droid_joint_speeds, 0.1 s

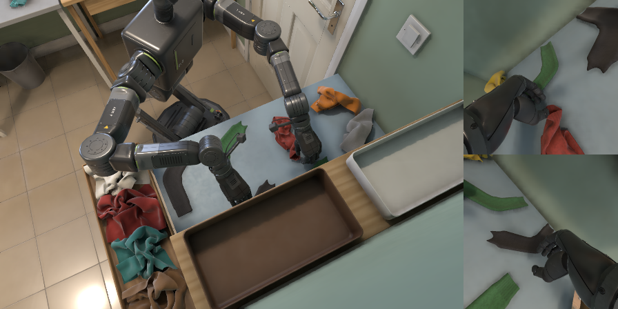R joints 132 67 -121 106 -110 68 -118, 543 -388 107, 0 0 -100, 94 -35 0, 30, tips 15 24 124, 21 70 125, 4 69 125, -12 70 122, -27 72 109. L joints 97 -9 -88 41 73 -53 23, 675 -139 39, 3 -2 -100, -85 52 -4, 18, tips 15 -30 125, 21 -63 126, 4 -63 125, -13 -64 122, -27 -66 109. Torso joints 191. Base. Camera 668 -619 1043, -21 34 -92, 88 47 -3

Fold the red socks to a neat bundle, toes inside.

[0.00, 0.00, 0.00, 0.00, 0.00, 0.00, 0.00, 0.69, 0.000, 0.000, 0.000, 0.000, 0.000, 0.000, 0.000, 0.000, 0.000, 0.000, 0.000, 0.000, 0.000, 0.000, 0.000, 0.08, 0.01, 0.07, 0.02, 0.02, -0.10, -0.02, 0.81, 0.000, 0.000, 0.000, 0.000, 0.000, 0.000, 0.000, 0.000, 0.000, 0.000, 0.000, 0.000, 0.000, 0.000, 0.000, 0.000, 0.000, 0.000, 0.00]
